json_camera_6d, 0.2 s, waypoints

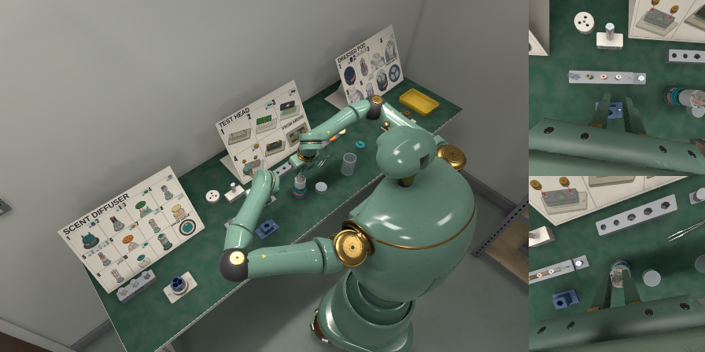R 138 -23 1389, -11 46 88, 82 -46 34, 19. L -19 86 1303, -11 32 94, 89 -40 24, 24. Base. Camera 2090, -6 -60 -79
{"right": {"position": [0.138, -0.023, 1.389], "rotation": [-0.558, -0.761, 0.331, 0.823, -0.455, 0.341], "gripper": 0.019}, "left": {"position": [-0.019, 0.086, 1.303], "rotation": [-0.448, -0.860, 0.244, 0.888, -0.395, 0.235], "gripper": 0.024}, "base": [0.000, 0.000, 0.000]}

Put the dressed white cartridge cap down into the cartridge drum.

{"right": {"position": [0.138, -0.017, 1.397], "rotation": [-0.558, -0.761, 0.331, 0.823, -0.456, 0.340], "gripper": 0.010}, "left": {"position": [-0.018, 0.086, 1.303], "rotation": [-0.447, -0.860, 0.244, 0.888, -0.395, 0.236], "gripper": 0.024}, "base": [0.000, 0.000, -0.001]}
